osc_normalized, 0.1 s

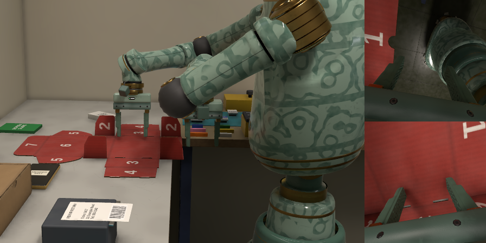R 503 -159 824, -3 13 -99, 99 13 -1, 70. L 284 -87 827, -3 0 -100, -99 -12 3, 70. Base. Camera 205 1373 1260, 9 -96 -25, -99 -10 2

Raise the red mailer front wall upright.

[-0.001, 0.004, -0.037, 0.000, 0.000, 0.000, -0.27, 0.015, 0.001, -0.028, 0.000, 0.000, 0.000, -0.28, 0.000, 0.000, 0.000]
